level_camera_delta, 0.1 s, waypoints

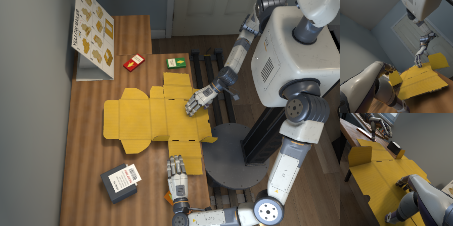R 199 1242 686, -24 96 -15, -80 -28 -53, 86, tips 15 -3 124, 21 96 126, 5 100 126, -12 97 122, -27 94 107. L 97 1191 372, -10 61 78, 7 79 -61, 96, tips 15 12 123, 21 -106 124, 4 -106 125, -13 -107 122, -28 -104 102. Camera 1256, 4 88 47, 100 -5 0

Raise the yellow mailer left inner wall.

R501504501495500506475t501521502i500490501m499491500r500500500l500502499 L497502519499500500500t501499500
